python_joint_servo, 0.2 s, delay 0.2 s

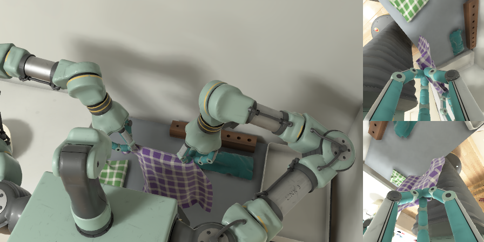R joints 87 39 -59 134 150 -121 -56, 337 -115 295, -1 25 -97, -97 -24 -6, 0, tips 0 -9 142, 6 0 142, -8 3 143. L joints 109 38 -89 134 -96 82 69, 336 58 293, 0 -34 -94, 100 -6 2, 0, tips 0 9 144, 2 -5 142, -8 -1 143. Torso joints 385. Camera -302 -239 1205, 63 15 -76, 24 -97 0
right.servo_j([1.525, 0.687, -1.030, 2.333, 2.611, -2.119, -0.971])
right.gripper.move(0.000)
right.move_thumb(0.000, -0.009, 0.142)
right.move_index(0.006, 0.000, 0.142)
right.move_middle(-0.008, 0.003, 0.143)
left.servo_j([1.907, 0.666, -1.549, 2.332, -1.673, 1.429, 1.202])
left.gripper.move(0.000)
left.move_thumb(0.000, 0.009, 0.144)
left.move_index(0.002, -0.005, 0.142)
left.move_middle(-0.008, -0.001, 0.143)
torso.move(0.385)

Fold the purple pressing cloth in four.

right.servo_j([1.519, 0.689, -1.025, 2.341, 2.614, -2.121, -0.985])
right.gripper.move(0.014)
right.move_thumb(0.000, 0.007, 0.133)
right.move_index(-0.015, -0.009, 0.125)
right.move_middle(0.016, -0.009, 0.124)
left.servo_j([1.910, 0.665, -1.550, 2.334, -1.670, 1.436, 1.202])
left.gripper.move(0.019)
left.move_thumb(0.000, -0.011, 0.131)
left.move_index(-0.019, 0.011, 0.123)
left.move_middle(0.018, 0.010, 0.123)
